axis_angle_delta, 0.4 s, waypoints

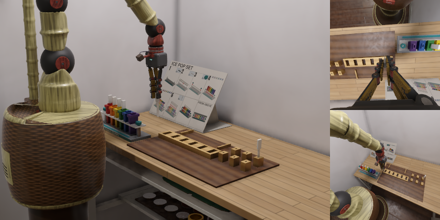R 456 27 225, 2 -2 -100, -21 98 -2, 7. Base. Camera -406 -1923 767, 40 87 -28, 91 -42 0

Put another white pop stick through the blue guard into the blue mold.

position: -6.1 14.9 1.6; rotation: 0.88 0.36 -0.31 0.8; gripper: 0.0
base: 0.0 0.0 0.0
